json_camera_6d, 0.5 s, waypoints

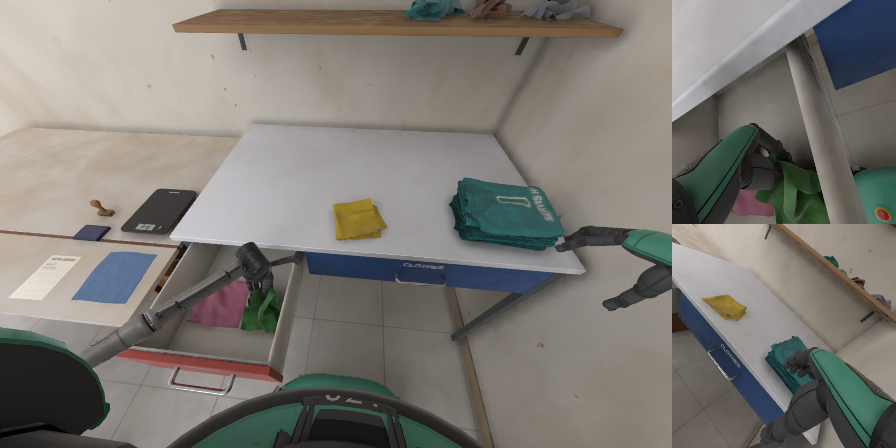R 432 84 383, -8 51 85, -23 -84 48, 88, tips 15 -5 125, 21 99 125, 4 98 125, -13 99 122, -28 99 105. L -205 214 675, -2 91 41, 31 40 -86, 0, tips 7 -56 118, 23 -47 124, 4 -71 124, -13 -58 122, -28 -59 109. Base. Head 6 46. Camera 1353, -1 -65 -76
{"right": {"position": [0.432, 0.084, 0.383], "rotation": [-0.969, 0.159, -0.189, -0.233, -0.844, 0.484], "gripper": 0.088, "thumb": [0.015, -0.005, 0.125], "index": [0.021, 0.099, 0.125], "middle": [0.004, 0.098, 0.125], "ring": [-0.013, 0.099, 0.122], "little": [-0.028, 0.099, 0.105]}, "left": {"position": [-0.205, 0.214, 0.675], "rotation": [0.952, -0.111, 0.285, 0.306, 0.399, -0.865], "gripper": 0.000, "thumb": [0.007, -0.056, 0.118], "index": [0.023, -0.047, 0.124], "middle": [0.004, -0.071, 0.124], "ring": [-0.013, -0.058, 0.122], "little": [-0.028, -0.059, 0.109]}, "base": [0.000, 0.000, 0.000], "head": [0.101, 0.799]}

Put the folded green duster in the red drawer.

{"right": {"position": [0.432, 0.084, 0.383], "rotation": [-0.969, 0.159, -0.190, -0.233, -0.844, 0.484], "gripper": 0.088, "thumb": [0.015, -0.005, 0.125], "index": [0.021, 0.099, 0.125], "middle": [0.004, 0.099, 0.125], "ring": [-0.013, 0.099, 0.122], "little": [-0.027, 0.099, 0.105]}, "left": {"position": [-0.204, 0.211, 0.694], "rotation": [0.966, -0.081, 0.245, 0.257, 0.389, -0.885], "gripper": 0.000, "thumb": [0.018, -0.071, 0.110], "index": [0.020, -0.038, 0.119], "middle": [0.004, -0.065, 0.123], "ring": [-0.013, -0.058, 0.122], "little": [-0.028, -0.059, 0.109]}, "base": [0.000, 0.000, 0.000], "head": [0.101, 0.799]}
